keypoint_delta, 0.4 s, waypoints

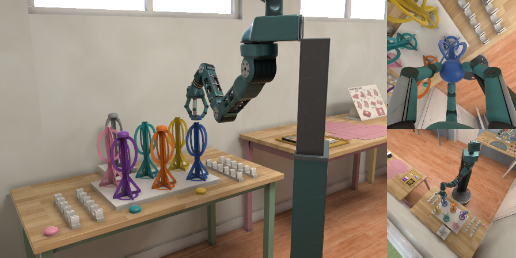R 5 342 1804, 0 100 0, 80 0 -60, 47, tips 0 -31 152, 28 16 152, -28 16 152. Base. Camera 1416, -1 22 98, 100 2 0

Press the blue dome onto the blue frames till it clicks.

R499518501512500491489500508t500515495i480490492m521488491 B500500500
